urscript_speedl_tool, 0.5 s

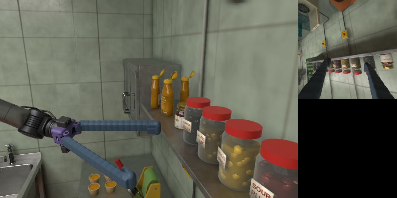R -8 300 556, 94 7 -32, 33 -28 90, 190. Camera 1945, 0 25 97, 100 0 0

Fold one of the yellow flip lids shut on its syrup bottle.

speedl(in_tool([-0.077, 0.022, -0.006, 0.00, 0.00, 0.00]), a=5)
rq_move(0)
